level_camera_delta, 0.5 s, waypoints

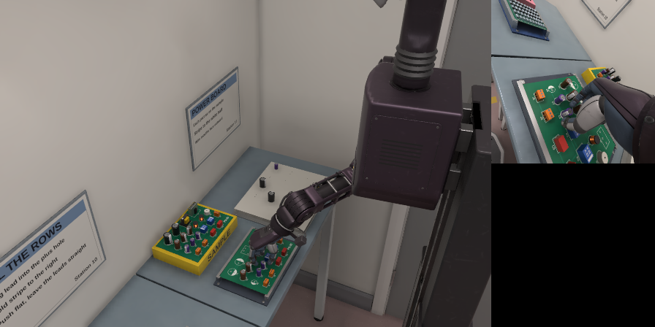R 18 952 865, 1 100 -3, -100 0 -5, 14, tips 12 21 105, 12 57 105, 6 37 56, -8 34 50, -18 33 45. Base. Camera 1792, -2 59 81, 100 3 0

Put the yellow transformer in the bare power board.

R502487500500500500497t500502500i500499500m499500505r500500503l500500503
